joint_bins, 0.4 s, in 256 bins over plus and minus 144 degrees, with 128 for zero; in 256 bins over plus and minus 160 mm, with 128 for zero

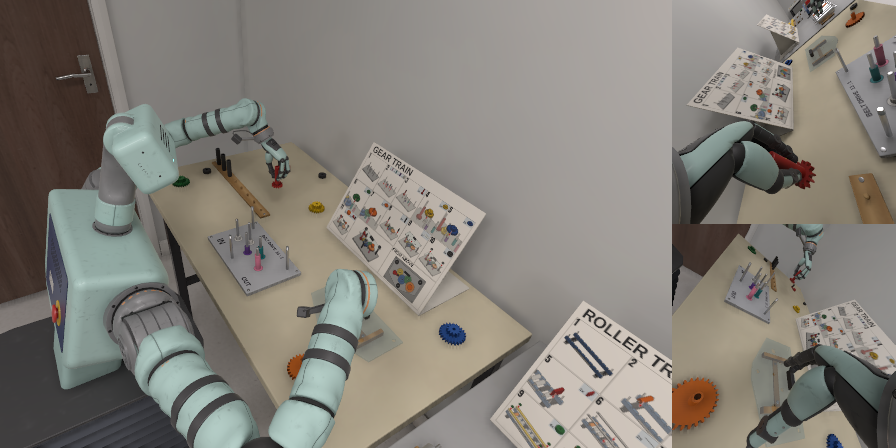R joints 13 94 23 123 135 -79 5, 435 -299 127, 0 0 -100, 57 82 0, 81, tips 13 -10 103, 18 89 104, 3 90 105. L joints 77 75 -37 89 131 -90 -1, 599 268 134, 0 0 -100, -51 86 0, 7, tips 13 -28 105, 21 -46 105, 5 -48 105. Torso joints 118. Base. Camera 58 -768 807, 49 65 -59, 82 -56 7

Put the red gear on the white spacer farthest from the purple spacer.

128 128 128 128 128 128 128 255 128 128 128 128 128 128 128 128 128 126 130 130 137 136 125 123 0 128 128 128 128 128 128 128 128 128 128 128 128 128
